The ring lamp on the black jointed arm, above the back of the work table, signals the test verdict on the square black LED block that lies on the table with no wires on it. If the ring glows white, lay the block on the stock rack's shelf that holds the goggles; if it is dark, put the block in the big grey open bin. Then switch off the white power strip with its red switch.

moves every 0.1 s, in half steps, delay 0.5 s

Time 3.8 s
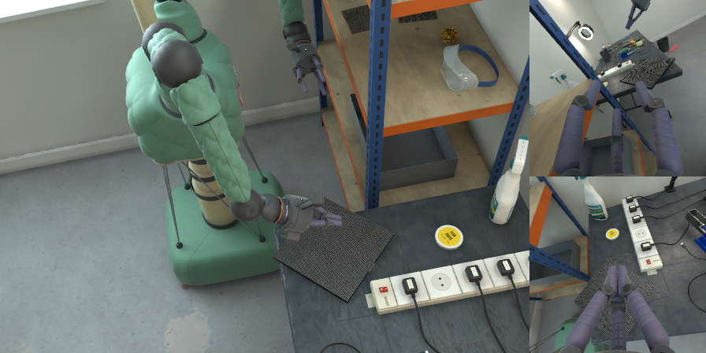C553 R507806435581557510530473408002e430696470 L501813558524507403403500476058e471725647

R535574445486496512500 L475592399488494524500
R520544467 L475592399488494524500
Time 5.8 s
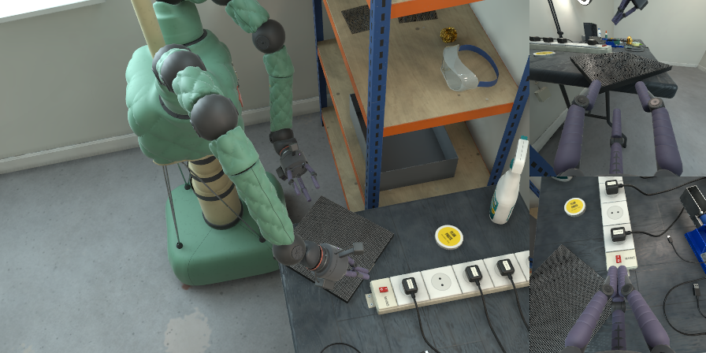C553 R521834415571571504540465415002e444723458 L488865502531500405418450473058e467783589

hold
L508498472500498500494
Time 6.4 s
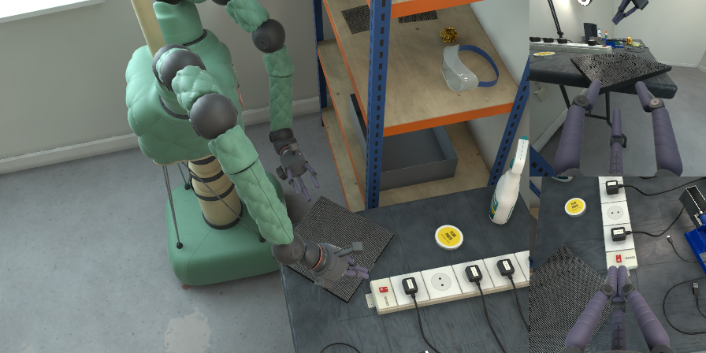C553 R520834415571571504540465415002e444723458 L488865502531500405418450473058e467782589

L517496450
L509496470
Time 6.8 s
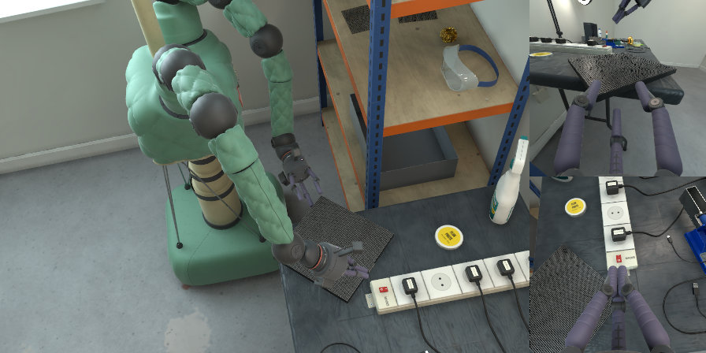C553 R520834415571571504540465415002e444723458 L490866495532500405418450472058e465784583

L499496501500500500460
L499496501500500500460
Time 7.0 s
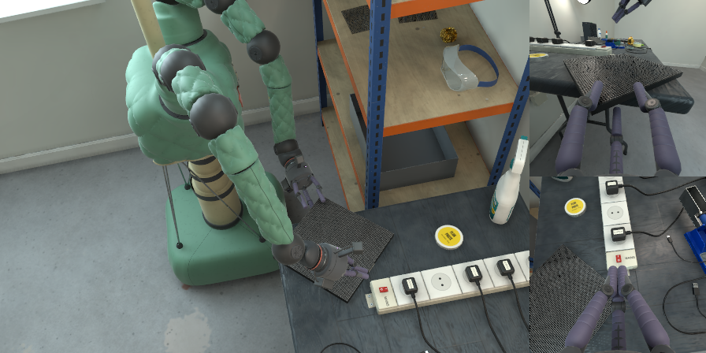C553 R520834415571571504540465415002e444723458 L492866489532500405418450472052e462785579

L497496500500500500460
hold
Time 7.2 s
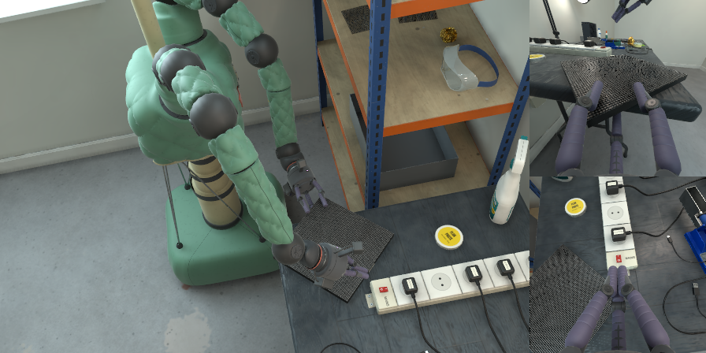C553 R520834415571571504540465415002e444723458 L493866485532500405418450472052e461786576

L497496500500500500460
L499496501500500500466
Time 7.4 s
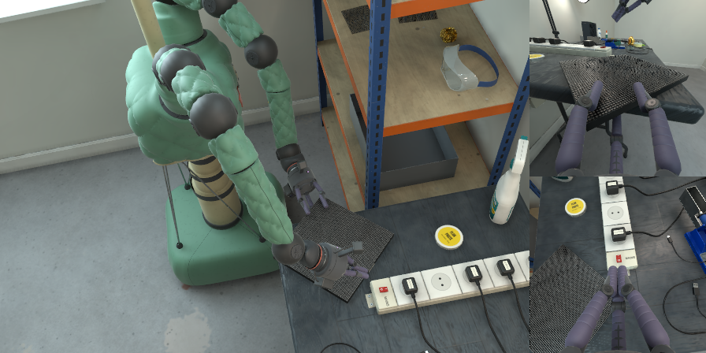C553 R520834415571571504540465415002e444723458 L493866485532500405418450472052e461786576

hold
hold
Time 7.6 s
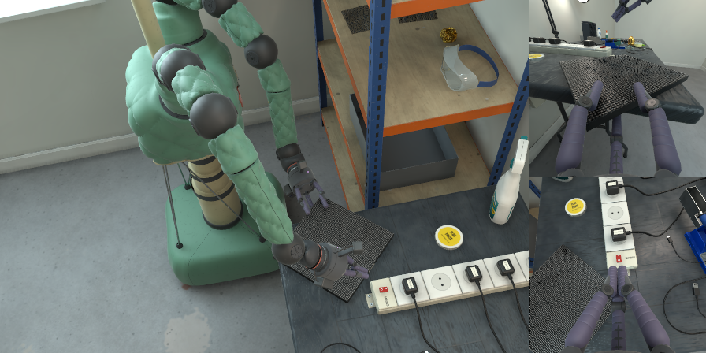C553 R520834415571571504540465415002e444723458 L493866485532500405418450472051e461786576

hold
hold
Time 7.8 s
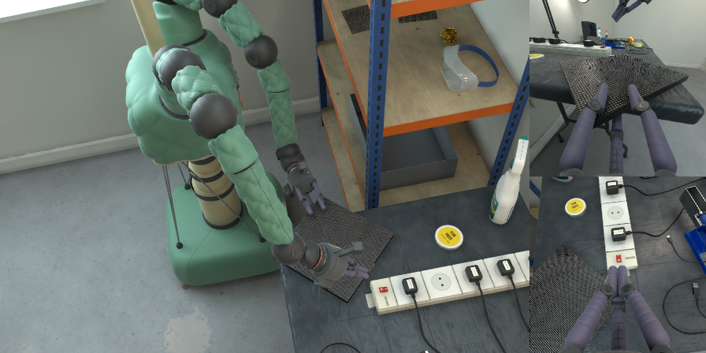C553 R520834415571571504540465415002e444723458 L493866485532500405418450472025e461786576

L497476506
L495458511
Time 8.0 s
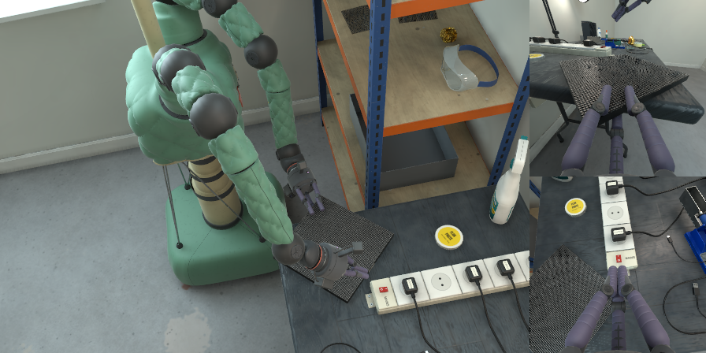C553 R520834415571571504540465415002e444723458 L493866485532500405418450472024e461786576

L485440524
L477430539
L467424552
L465428557
L473446543
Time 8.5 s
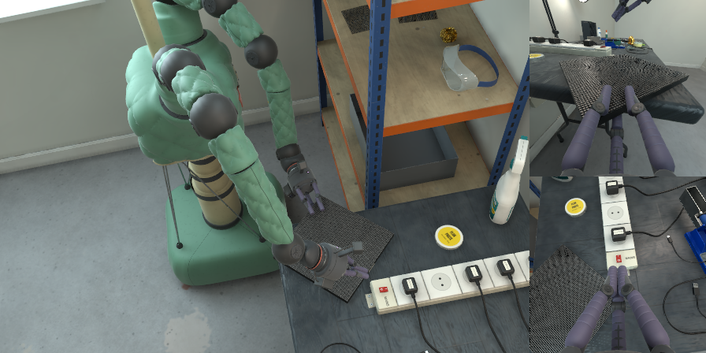C553 R520834415571571504540465415002e444723458 L493866485532501405418450472024e461785576

L485468524
hold
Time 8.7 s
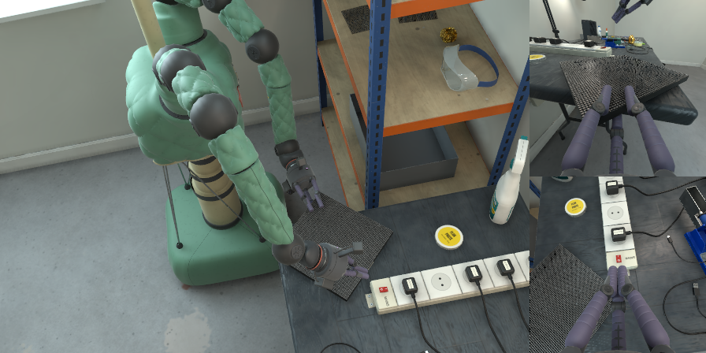C553 R520834415571571504540465415002e444722458 L493862486532503405419450470024e463779577

hold
hold
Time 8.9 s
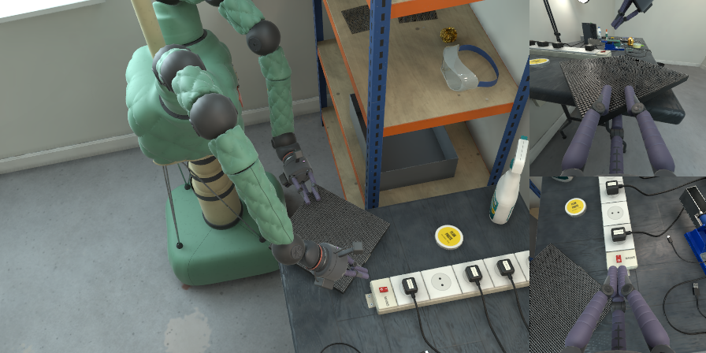C553 R520834415571571504540465415002e444722458 L490857490532503405419450470024e464772578

L496492502493500496500
hold
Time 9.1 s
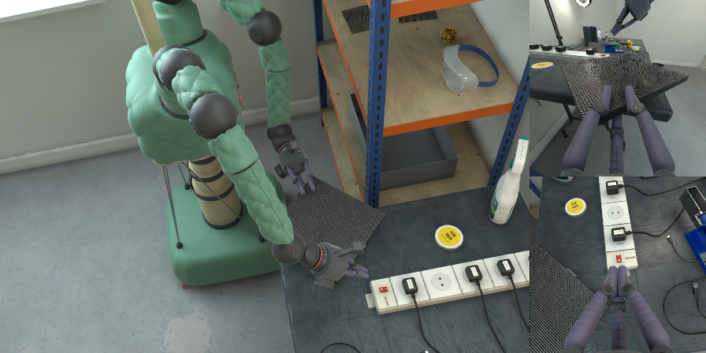C553 R520834415571571504540465415002e444722458 L488852495532503405419450471024e466767581

L497494503491500497500
L499494501
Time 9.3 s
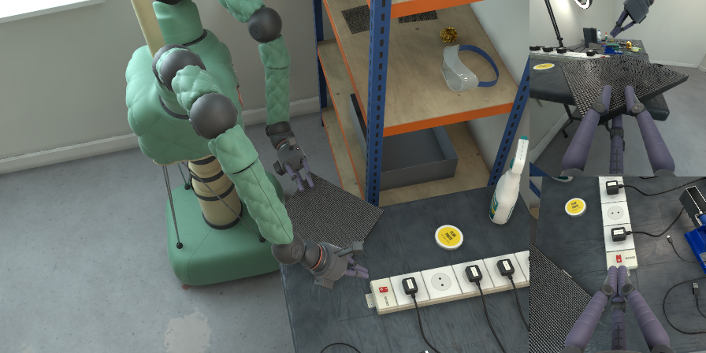C553 R520834415571571504540465415002e444723458 L487851495532503405419450471024e466766581

hold
hold
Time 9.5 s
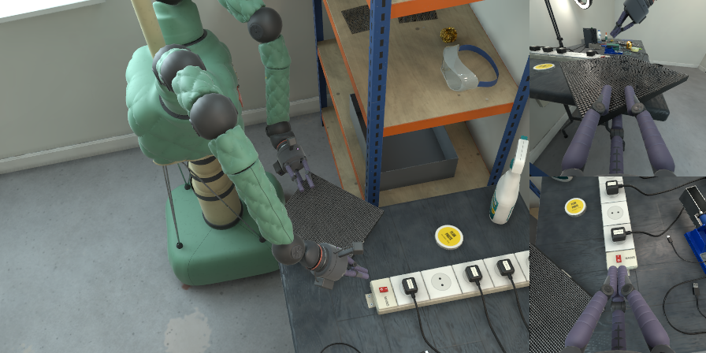C553 R520834415571571504540465415002e444723458 L487851495532503405419450471024e466766581

L487474537494504497500
L475454576493510496500
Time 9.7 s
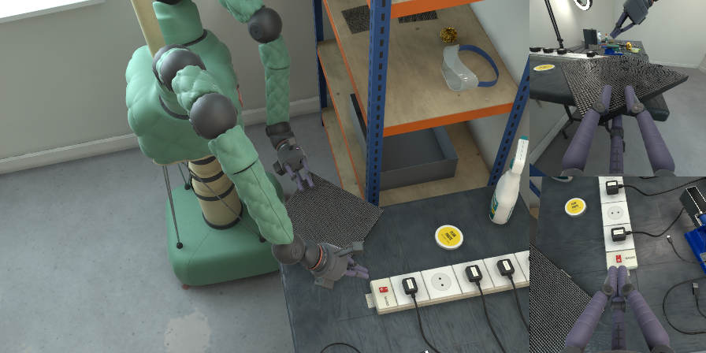C553 R520834415571571504540465415002e444723458 L487850495532501405418450471024e466767581

L466436608493514496500
L465430618493514496500
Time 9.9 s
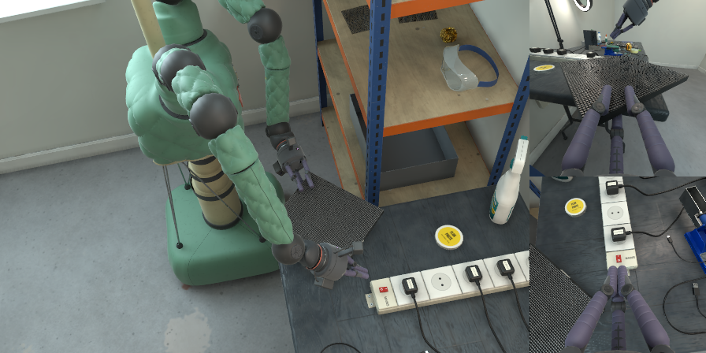C553 R520834415571571504540465415002e444723458 L487850496532501405418450472024e466767582

L463430617494514497500
L462430616494512497500
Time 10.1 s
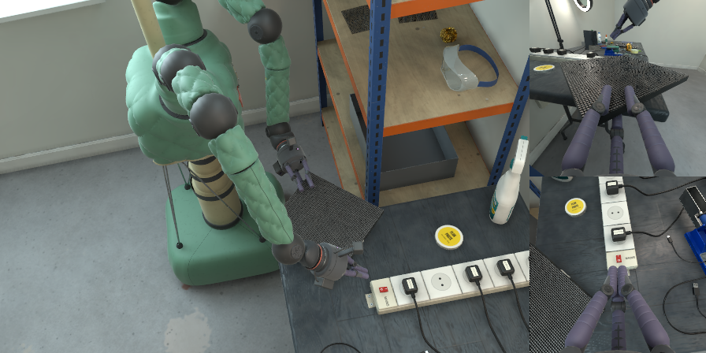C553 R520834415571571504540465415002e444723458 L487850496532501405418450472024e466766582

L463430617493512496500
Re504506498 L465430618493510496500e517450633
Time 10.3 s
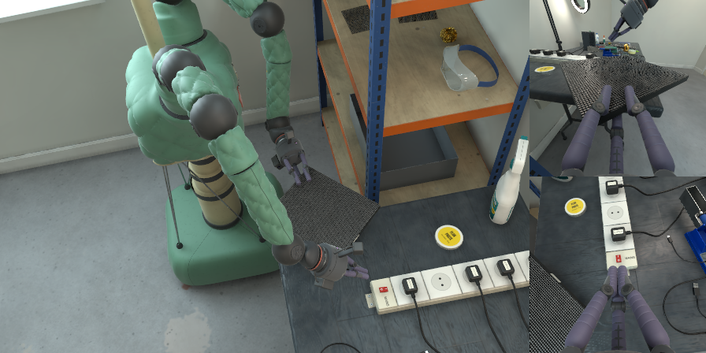C553 R520834415571571504540465415002e444723458 L485847502529500404417450475024e468764586

L468430618493508496500e509450636
L469430620493506496500
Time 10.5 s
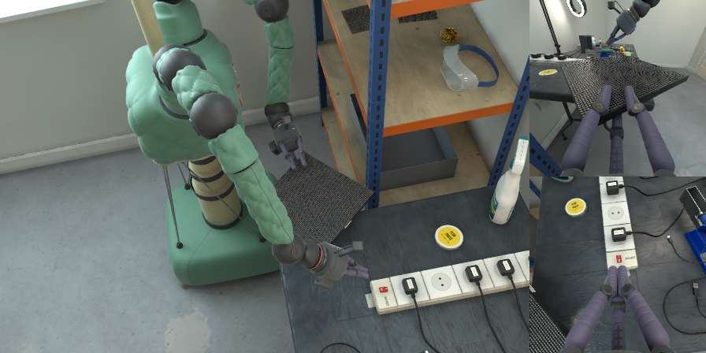C553 R520834415571571504540465415002e444722458 L482841512525500403416451479024e472760595

L473432618
L476432618
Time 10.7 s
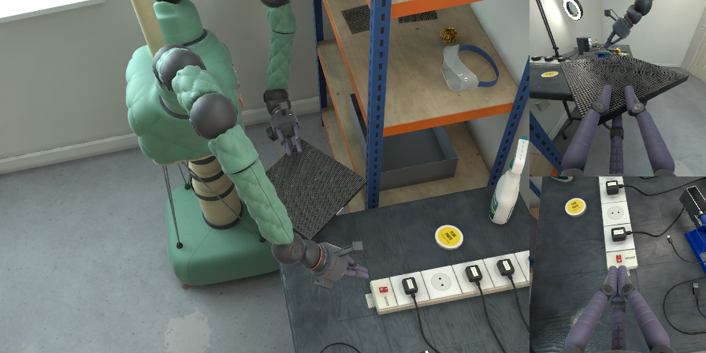C553 R520834415571571504540465415002e444723458 L479835524520499402415451483024e475753611

L483434619493494499500
L489434619493490499500
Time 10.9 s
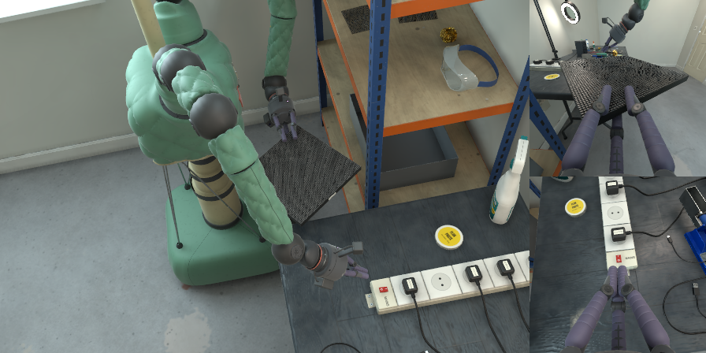C553 R520834415571571504540465415002e444723458 L477831531517499402414451485024e476751617

L497436622491482497500
L504438623493476499500
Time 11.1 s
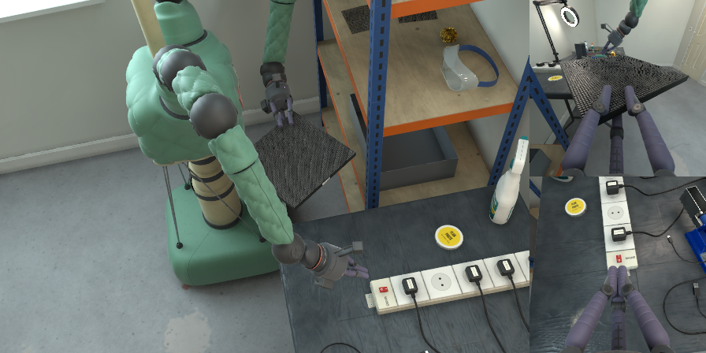C553 R520834415571571504540465415002e444723458 L475826541515499401413452487024e476746628

L514442624493468499500
L520448624494464500500
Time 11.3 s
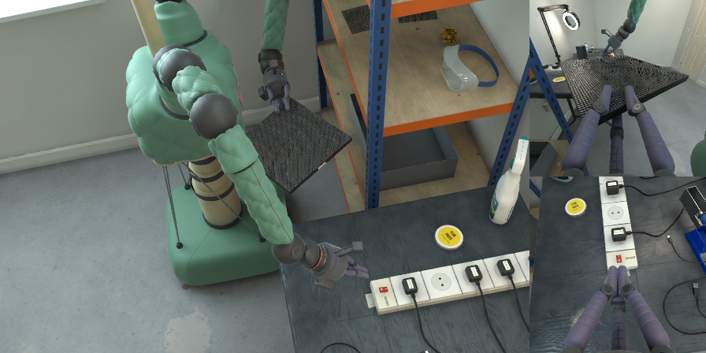C553 R520834415571571504540465415002e444723458 L473821551515498401413452488024e474742640

L527456617494462500500
L531464607496462502500
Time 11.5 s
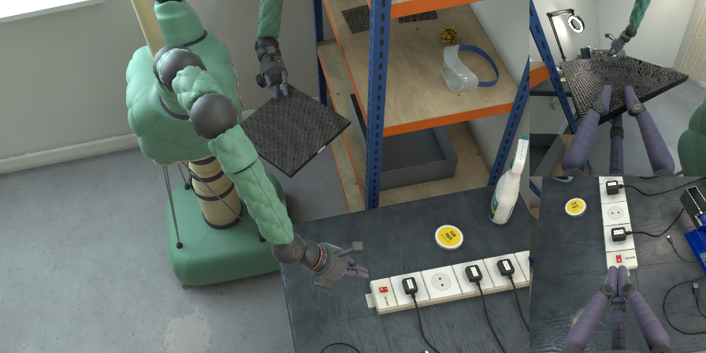C553 R520834415571570504540465415002e444723458 L473816560518498402413452485024e471738651

L535472591496464502500
L539478578496466499500
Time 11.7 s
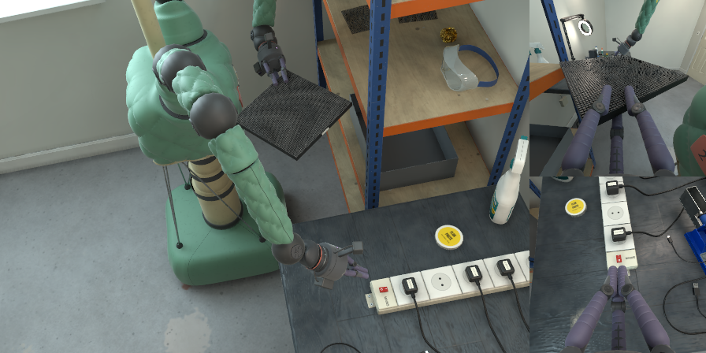C553 R520834415571570504540465415002e444723458 L474811571525497403415452479024e466734661

L543482563496468499500
L549486553496468499500
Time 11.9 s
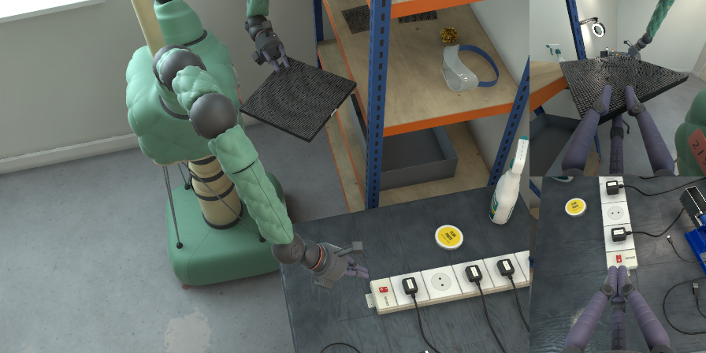C553 R520834415571570504540465415002e444723458 L476807581536497407417452470024e459730670

L556490540496468499500
L562492528496470499500
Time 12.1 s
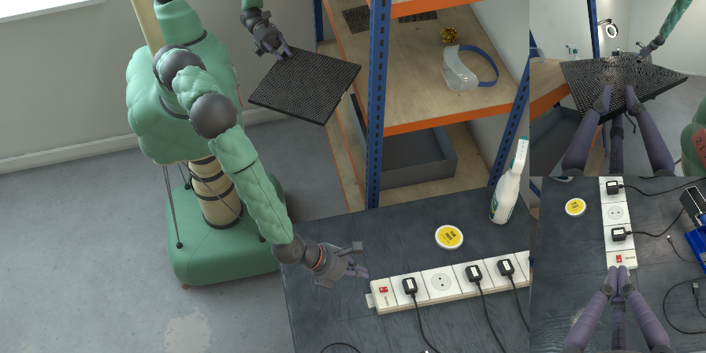C553 R520834415571571504540465415002e444723458 L479805589546497411422451461024e453726676

L570496517497470497500
L578500508497470497500
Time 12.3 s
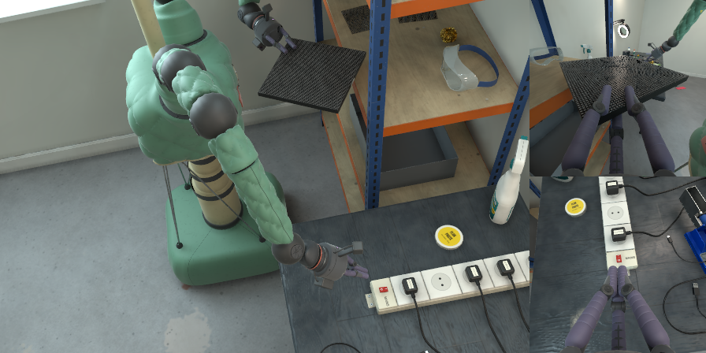C553 R520834415571571504540465415002e444723458 L482803595554498416426451453024e450724679

L589506499497466497500
L600514490496464499500
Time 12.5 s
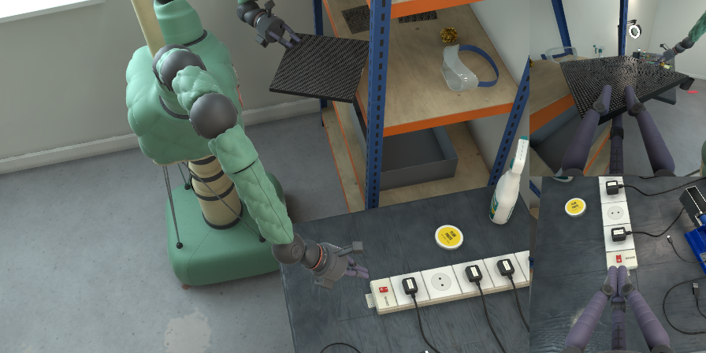C553 R520834415571571504540465415002e444723458 L488803600564498423433450445024e448723679

L611522485497462500500
L611528479497464500500
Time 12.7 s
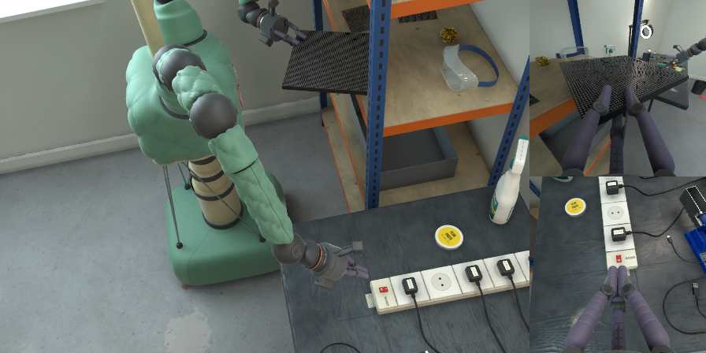C553 R520834415571571504540465415002e444723458 L492803602569498428437450440024e449722678

L582522484497474497500
hold
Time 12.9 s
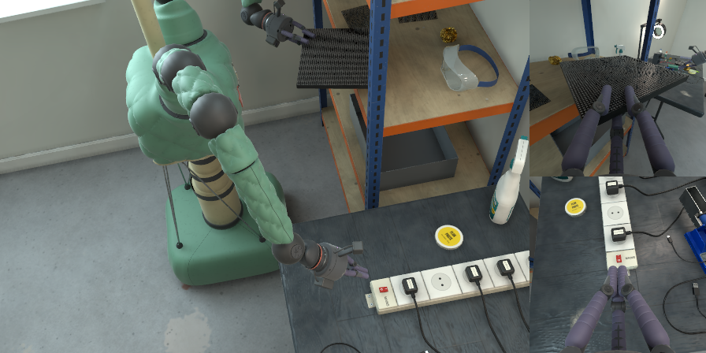C553 R520834415571571504540465415002e444723458 L499803602576499435443450435024e451722675

hold
hold
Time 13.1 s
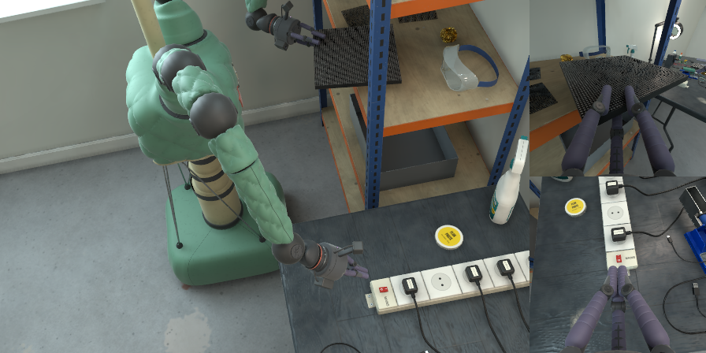C553 R520834415571571504540465415002e444723458 L507805601583499444452450429024e456723669

hold
L500494500500500494500
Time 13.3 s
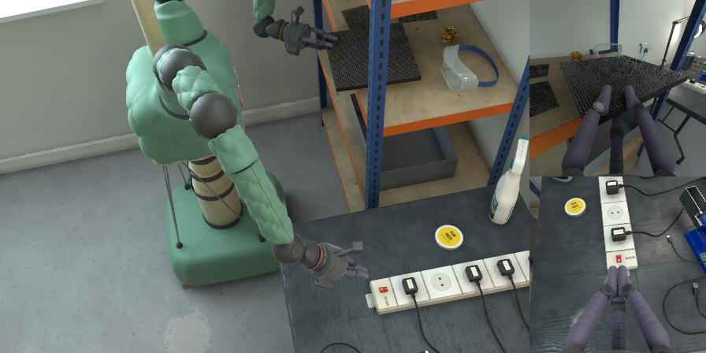C553 R520834415571571504540465415002e444723458 L517808599589501454461449424024e462725661

hold
hold
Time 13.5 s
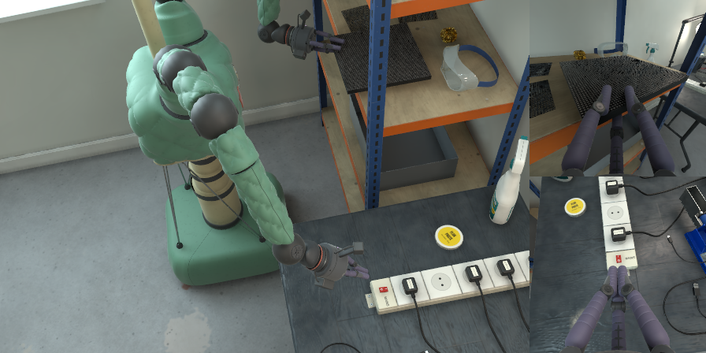C553 R520834415571571504540465415002e444723458 L520809598590501457463449422024e465727656

hold
hold
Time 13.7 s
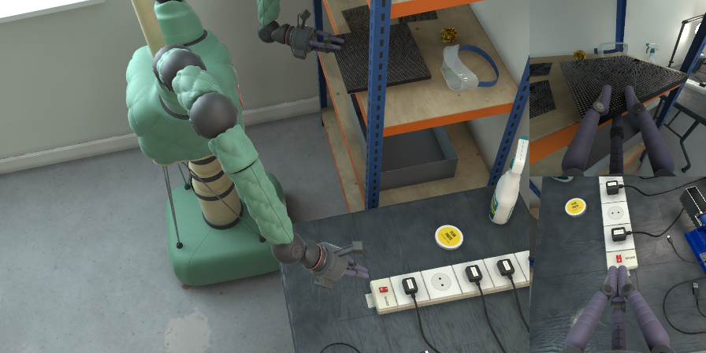C553 R520834415571571504540465415002e444723458 L520809599590500457463449423024e465727656

L497494503
hold
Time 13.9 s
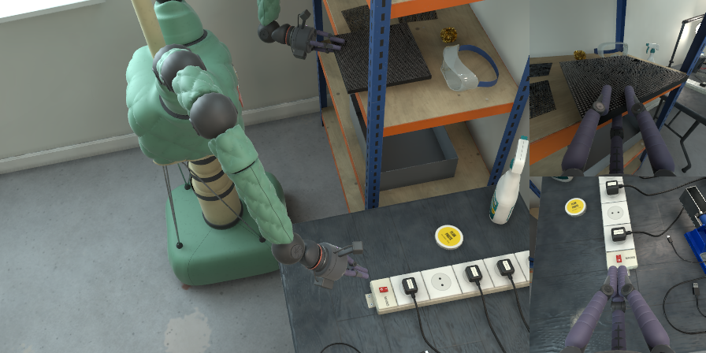C553 R520834415571571504540465415002e444723458 L520809598590500457463449422024e465727656

L497494503
L497494503
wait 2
